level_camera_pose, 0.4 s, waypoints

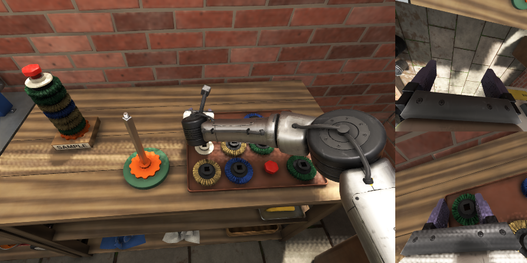R 9 498 500, 7 50 86, 100 0 -8, 56. L -409 234 68, 0 100 0, 100 0 6, 94. Camera 580, 0 77 64, 100 0 0
R502625375507550586600500492056 L398559267500600500600500506094

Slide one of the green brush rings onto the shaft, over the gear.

R505627379507550586600500492056
